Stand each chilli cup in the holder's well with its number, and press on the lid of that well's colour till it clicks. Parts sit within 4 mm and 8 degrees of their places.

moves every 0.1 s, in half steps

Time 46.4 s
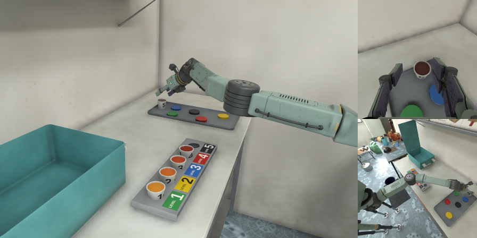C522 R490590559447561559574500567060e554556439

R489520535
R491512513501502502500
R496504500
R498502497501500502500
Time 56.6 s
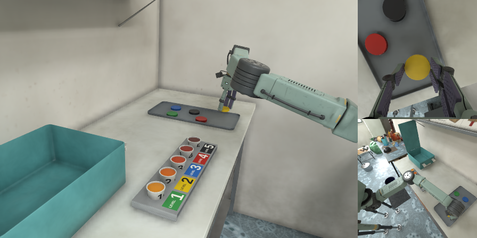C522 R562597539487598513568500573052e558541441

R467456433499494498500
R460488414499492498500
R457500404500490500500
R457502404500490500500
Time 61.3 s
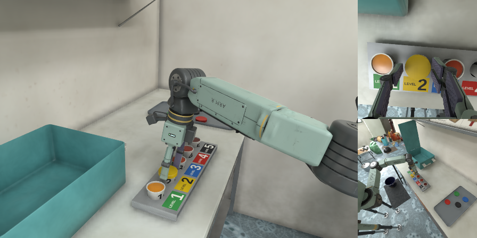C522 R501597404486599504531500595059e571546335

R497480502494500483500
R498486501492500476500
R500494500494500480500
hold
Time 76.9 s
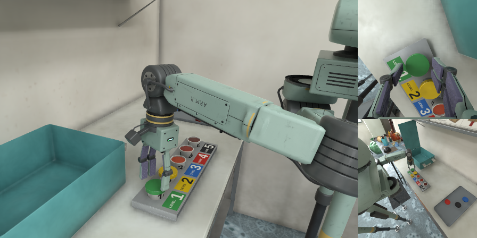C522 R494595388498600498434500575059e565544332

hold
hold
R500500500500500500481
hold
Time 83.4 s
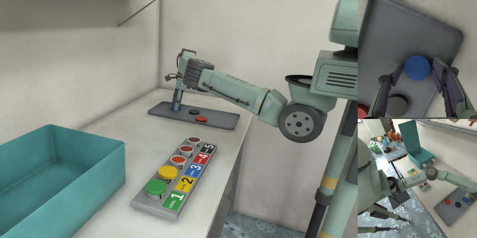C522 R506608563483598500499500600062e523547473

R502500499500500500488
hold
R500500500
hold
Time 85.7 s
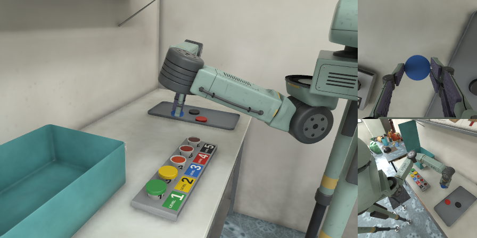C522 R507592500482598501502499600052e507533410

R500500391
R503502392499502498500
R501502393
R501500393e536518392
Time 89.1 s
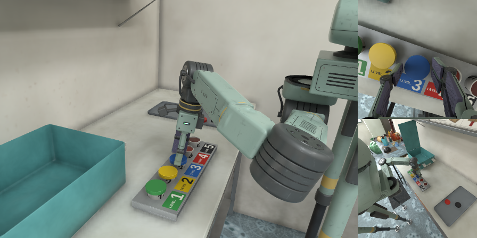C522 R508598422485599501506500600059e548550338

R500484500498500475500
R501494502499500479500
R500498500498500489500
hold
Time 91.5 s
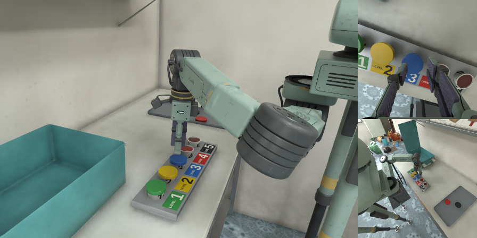C522 R507590427495600501503500600040e543544342

R490474589506486525500
R489492603511482529506
R494498610516480530500
R497500608520482528503
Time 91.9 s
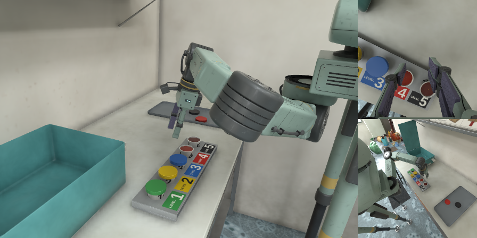C522 R505588446477597506492492599046e533534354

R503500607523482526500
R508500603525482522500e453484565
R513498607527484516500e440510573
R519498609525484510504e432526587
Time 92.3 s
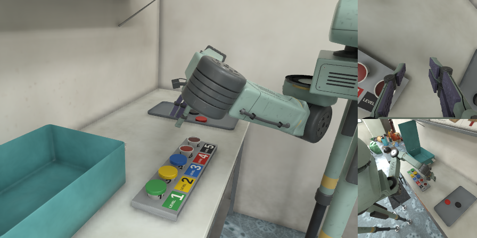C522 R507588473459589519480471594050e521531369

R525500607520482497500e441512601
R531502606511482488504e451494611
R539502603502482480500
R543500603493482474500e468492641
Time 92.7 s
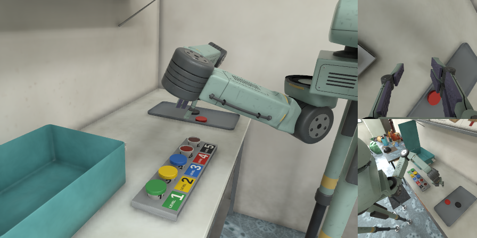C522 R515588496466592518464469588056e510531394

R548500600487482475500e470518648
R553502596483480477504e484524652
R557502592481480481500
R561504589480482484503
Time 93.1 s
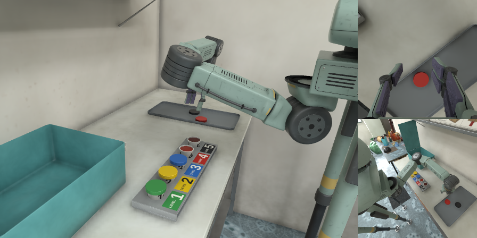C522 R527588517480598501447489584061e507533428

R556524578481484488500
R545546561483486492500
R531560537490492495500
R515560517
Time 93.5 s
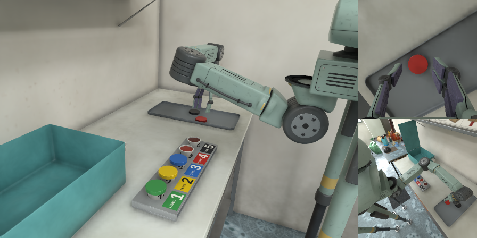C522 R535598528486598488440501580062e512536450

R503538505
hold
hold
hold
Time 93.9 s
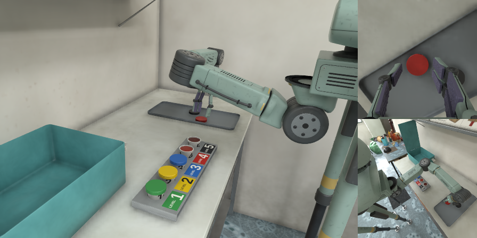C522 R535601529486598489440501580062e512539451

R500516500
R500532500
R500530500
R502520499
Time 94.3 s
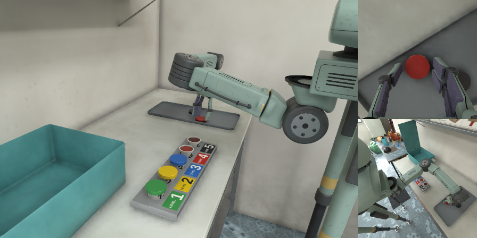C522 R535607529486598489440500580062e511541451

hold
R500504500
hold
R498500501502498499488
hold
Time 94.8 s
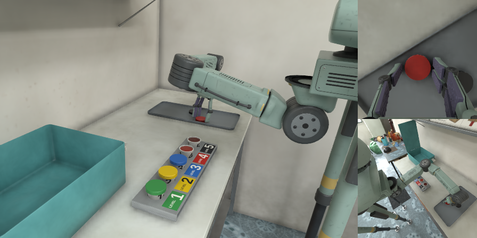C522 R535608529487599490440500580061e511541451

R500500500500500500500
hold
hold
hold
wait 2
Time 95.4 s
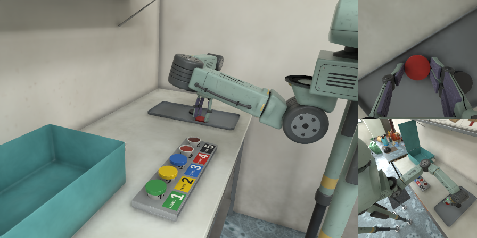C522 R535607529487599490440500580052e511541451

R499470498e501492497
R500440496
R496428479500502500500
R490434457500506500500
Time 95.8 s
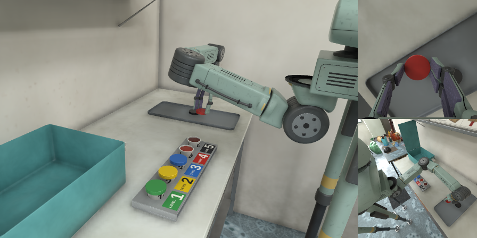C522 R535595525486599490441500580052e511537448

R481460429500510500500
R479486407500512500500
R478500398500514500500e477506399
R477502396497514499500
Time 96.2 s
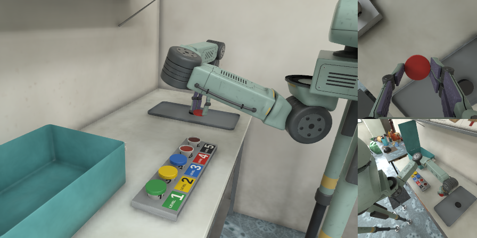C522 R531592508485599492448499585052e507534429

R477502399497514499500
R477502399499514498500
R477502399499514498500
R477502396497514499500e510520385
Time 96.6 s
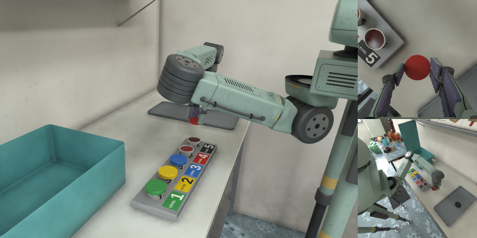C522 R525592483484599494458499591052e506536404

R478502401497512499500e518524390
R477502399498512501500e536502381
R476500397498514501500e552490375
R477500396499514498500e559506380
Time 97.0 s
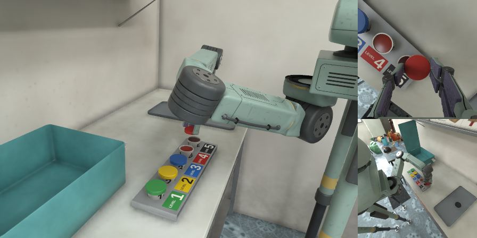C522 R520592460483598495468499595052e514538377

R478502401499514498500e560528389
R477502403497514499500e570516397
R483512423498510501500e568500420
R490522450498506501500e546502450
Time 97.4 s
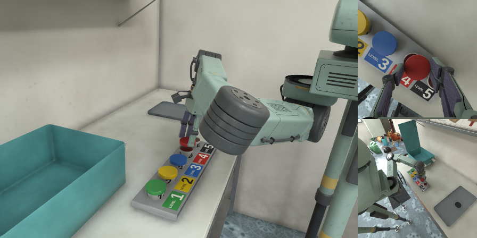C522 R516594442483598497476499597052e529541355

R495518477e520506476
hold
R500500500
hold
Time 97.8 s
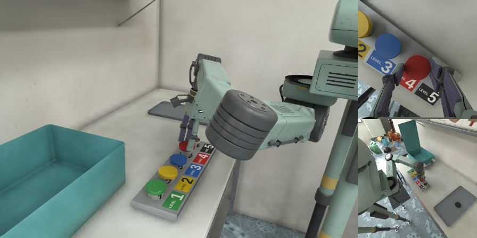C522 R516596440483598496477500597052e532542352

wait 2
R497502499
R497508499
R500512500
R501512502
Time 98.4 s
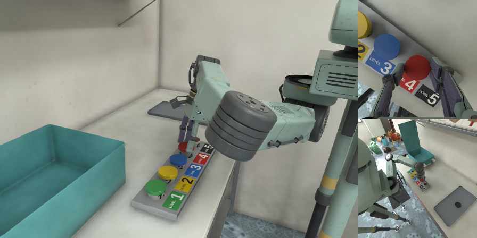C522 R515597440483598496477500597053e531542352

R502512499
R500510500
hold
hold
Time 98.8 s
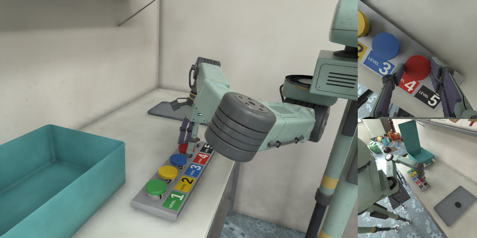C522 R515598440483598496477500597052e531543352

hold
R500502500502500499506
hold
hold
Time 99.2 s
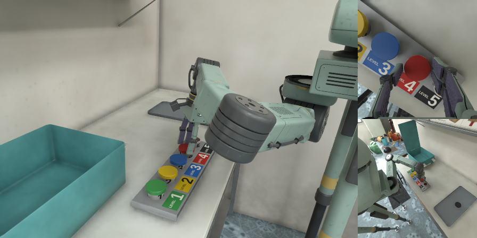C522 R515598440483599496477500597059e531543352

hold
R499494498500500496500
R497484499503500489500
R496480500505500482500
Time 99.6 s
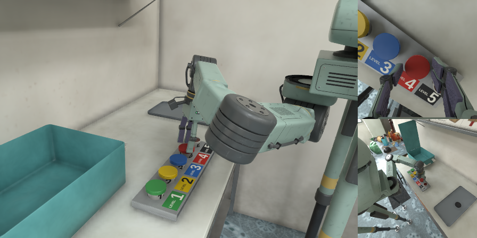C522 R515596440489599498477500597059e531544352

R497486499506500475500
R500492500504500481500
R500498500502500492500
R500500500
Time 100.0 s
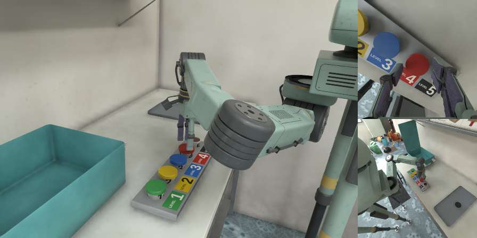C522 R515595440500600500477500597059e531546351

hold
R500500500500500500481
hold
hold
hold
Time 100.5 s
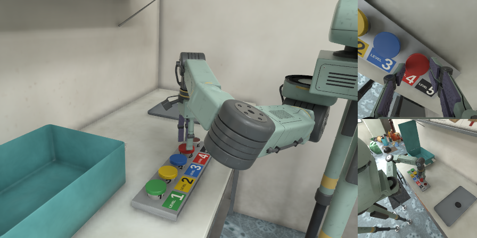C522 R515595439500600500477500597045e531546351

hold
hold
R500504500
R500512500
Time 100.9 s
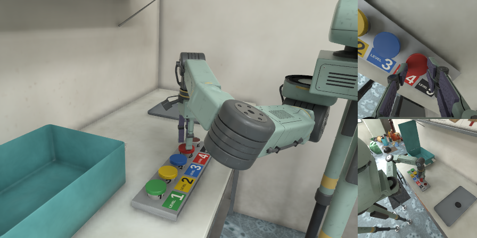C522 R515595440500600500477500597040e531546351

R500518500
R500520500
R500524500
R500530500
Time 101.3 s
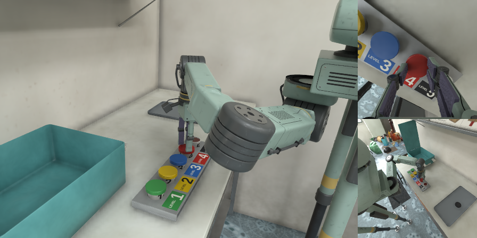C522 R515597440500600501477499597040e531547351

R500532500
hold
hold
R499500503
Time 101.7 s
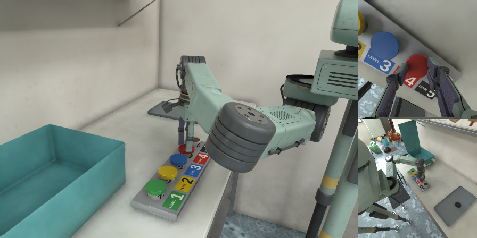C522 R515597439499600501477499597041e531547351

R500470507500502500500
R503452531503506508500
R508452561506512517504
R509474589510516524500
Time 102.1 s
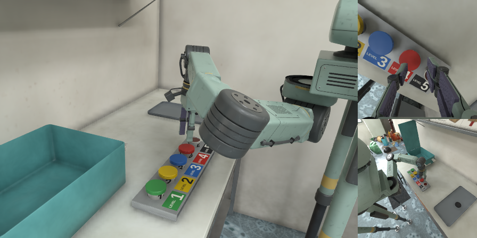C522 R516589447494600503482496598040e528542356

R510492602514520526507e452484563
R510500607516522525500e451492569
R511500609519520526500e455492571
R512500610520520525500e460490568
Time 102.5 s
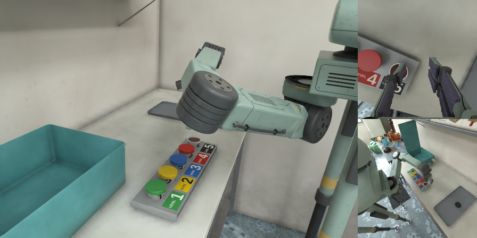C522 R518588470476596516498483599047e517538371

R512498610522522524504e465492572
R511498609519522519500
R514500612515522512503
R514500612505520504500
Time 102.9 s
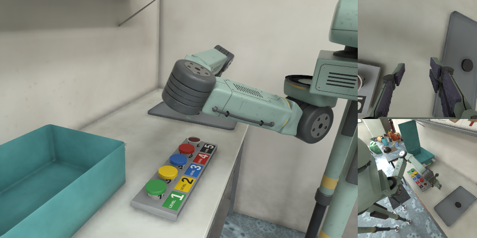C522 R521588494467589533517472594053e510536389

R513500607495520496503
R515500606485520491500
R514502609478522488500
R514502609478522488500
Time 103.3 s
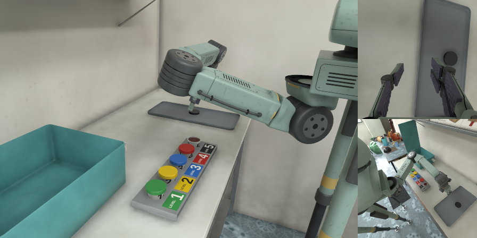C522 R524588518477594527530480593056e506534417

R515500606478520488504
R514500605475520490500
R515506604475520490503
R512526587479518492500
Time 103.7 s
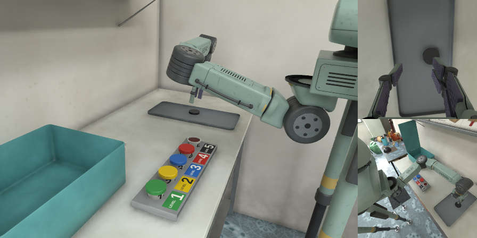C522 R527589541489599512543494590062e511535447

R508546568484516493500
R504560540492508498500
R502560518
R499538506
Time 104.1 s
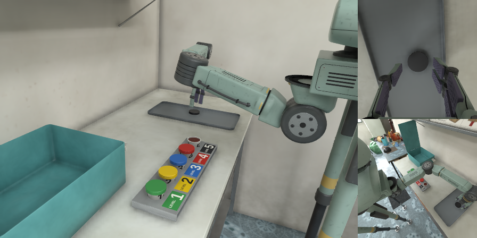C522 R528598551493600504549501587062e515542460

R498514501
R499502498502500499500
hold
R500502500
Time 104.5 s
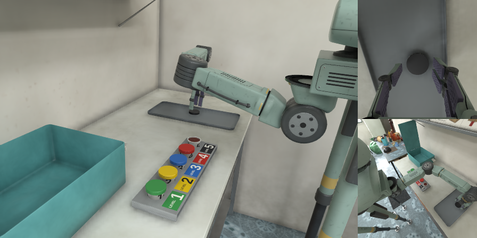C522 R528602551493600505549500587062e515543460

R500516500
R502530499
R500530500
R500522500
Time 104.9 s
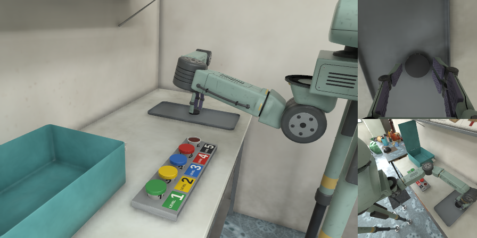C522 R528606551493600505549500587062e514545460

R500512500
hold
hold
R500498500500500500488
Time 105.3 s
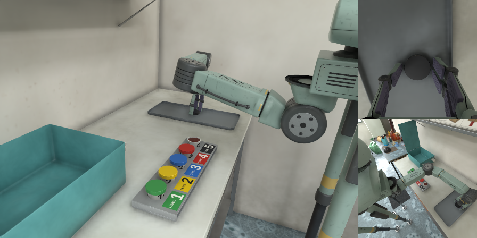C522 R528608551493600505549500587062e514546460

hold
R500500500
hold
hold
hold
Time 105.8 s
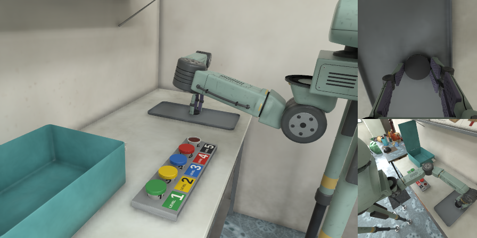C522 R528608551493600505549500587052e514546460

R500470500e502494503
R500440496
R498426475
R494434449
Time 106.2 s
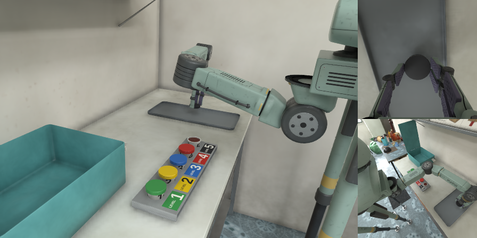C522 R528597549493600505549500587052e514541458

R493460422
R493488403
R492500394
R492502389
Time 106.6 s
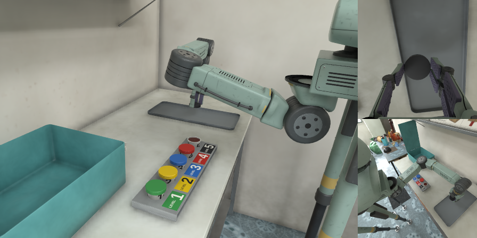C522 R527592529492600505549499587052e508537439

R495502390
R494502393
R493502391e493506395
R492502389e499512392
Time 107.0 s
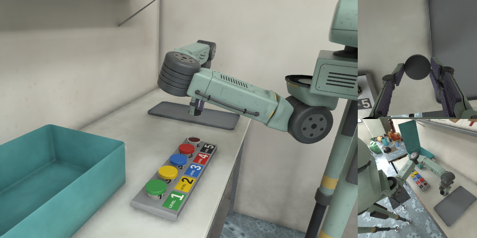C522 R525592506492600505549499587052e505537416

R492502389
R493500391497502499500
R494500393
R494502393
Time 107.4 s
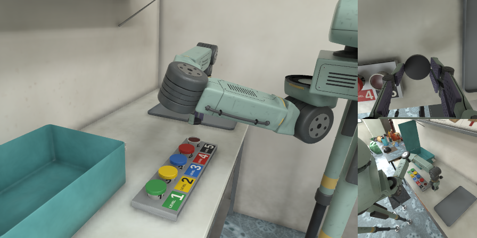C522 R524592484492600505550500587052e508539391

R494502393
R493504395e544532392
R494514419e538534417
R495524444
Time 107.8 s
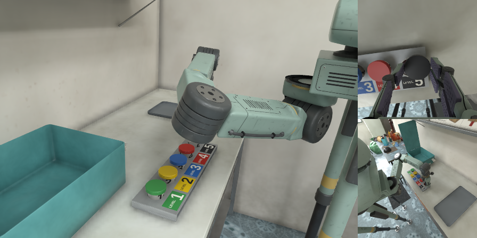C522 R523593460492600505550499587052e517545368

R498518471
hold
hold
hold
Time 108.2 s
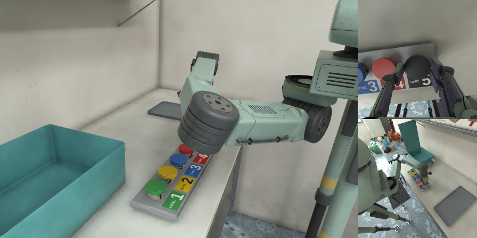C522 R522596456492600504550500587052e519547364

R500502500
R500504500
R498508501
R498512501
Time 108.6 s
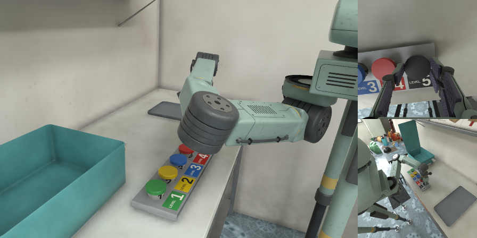C522 R522596456492600504550500587052e519547365

R500512500
R500514500
hold
hold
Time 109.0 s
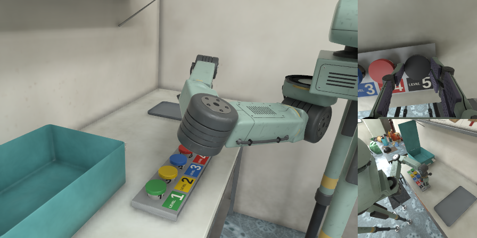C522 R522599457492600504550500587052e519548365

hold
R500502500500500500506
hold
R500502500
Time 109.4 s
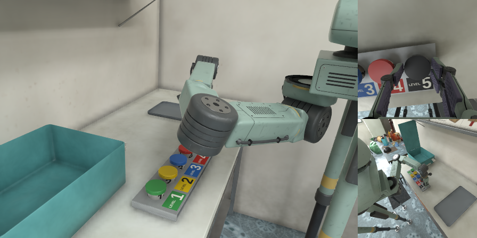C522 R522599457492600504550500587059e519548365

hold
R500492500499500498500
R498480501497500495500
R498478501495500492500
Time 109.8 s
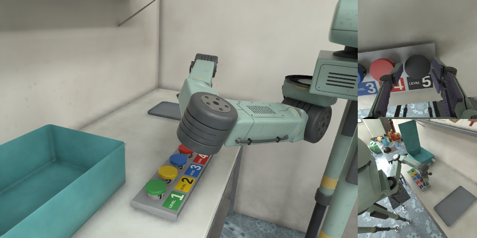C522 R522598457493600504550500587059e519547365

R498486501495500489500
R500492500496500490500
R500498500497500495500
hold
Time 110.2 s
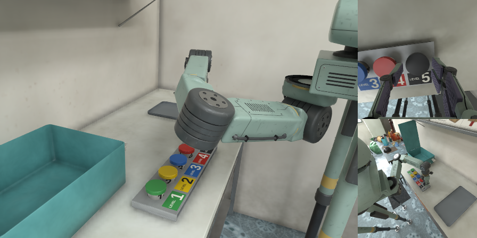C522 R522595457500600500550500587058e518546367

R500500500
R500500500500500500481
hold
hold
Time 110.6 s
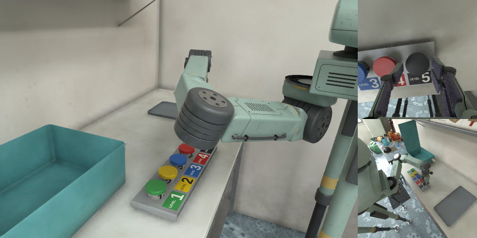C522 R522595457500600500550500587054e518546367

hold
hold
hold
R500504500
